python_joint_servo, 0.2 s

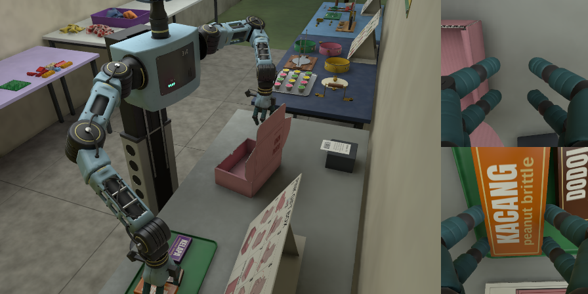R joints 70 64 -100 61 96 -61 -108, 473 -520 54, 1 -1 -100, -24 97 -1, 49, tips 19 -33 130, 19 33 131, -19 34 131, -19 -31 131. L joints 71 85 -94 135 71 -75 -35, 318 288 146, 0 0 -100, -3 100 0, 26, tips 19 21 132, 19 -21 131, -19 -21 131, -19 22 131. Torso joints 766. Base. Camera 952 -877 919, -49 66 -57, 81 58 -3
right.servo_j([1.218, 1.117, -1.742, 1.059, 1.674, -1.061, -1.880])
right.gripper.move(0.049)
right.move_thumb(0.019, -0.033, 0.130)
right.move_index(0.019, 0.033, 0.131)
right.move_middle(-0.019, 0.034, 0.131)
right.move_ring(-0.019, -0.031, 0.131)
left.servo_j([1.233, 1.478, -1.647, 2.364, 1.248, -1.308, -0.607])
left.gripper.move(0.026)
left.move_thumb(0.019, 0.021, 0.132)
left.move_index(0.019, -0.021, 0.131)
left.move_middle(-0.019, -0.021, 0.131)
left.move_ring(-0.019, 0.022, 0.131)
torso.move(0.766)
base.move(0.000, 0.000, 0.000)

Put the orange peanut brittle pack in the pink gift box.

right.servo_j([1.267, 1.212, -1.754, 1.330, 1.568, -1.084, -1.662])
right.gripper.move(0.034)
right.move_thumb(0.019, -0.018, 0.127)
right.move_index(0.019, 0.009, 0.125)
right.move_middle(-0.019, 0.010, 0.125)
right.move_ring(-0.019, -0.008, 0.124)
left.servo_j([1.233, 1.480, -1.648, 2.366, 1.247, -1.307, -0.608])
left.move_thumb(0.019, 0.021, 0.131)
left.move_middle(-0.019, -0.022, 0.131)
